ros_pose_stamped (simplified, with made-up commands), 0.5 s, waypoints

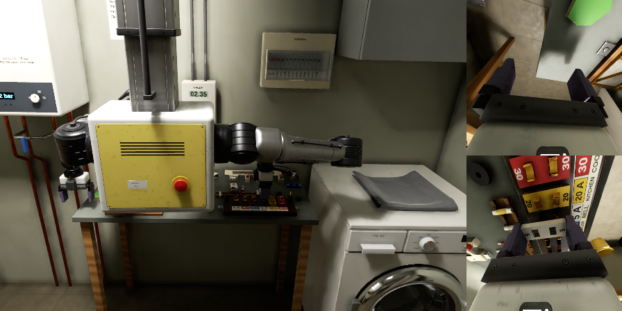R 342 -363 66, 0 0 -100, -100 4 0, 68. L 326 394 55, 0 0 -100, 0 -100 0, 94. Base. Camera -829 -147 698, 93 -7 -37, -6 -100 2
right_pose: {position: {x: 0.3418, y: -0.3634, z: 0.0658}, orientation: {x: 0.691, y: -0.723, z: 0.000, w: 0.002}}
right_gripper: {position: 0.0676}
left_pose: {position: {x: 0.3260, y: 0.3943, z: 0.0545}, orientation: {x: 1.000, y: 0.000, z: 0.000, w: 0.000}}
left_gripper: {position: 0.0940}
base: {forward: 0.0000, left: 0.0000, turn_left: 0.000}

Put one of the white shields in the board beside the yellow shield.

right_pose: {position: {x: 0.3320, y: -0.3617, z: 0.0584}, orientation: {x: 0.691, y: -0.722, z: -0.002, w: 0.003}}
right_gripper: {position: 0.0636}
left_pose: {position: {x: 0.3266, y: 0.3944, z: 0.0547}, orientation: {x: 1.000, y: 0.000, z: 0.000, w: 0.000}}
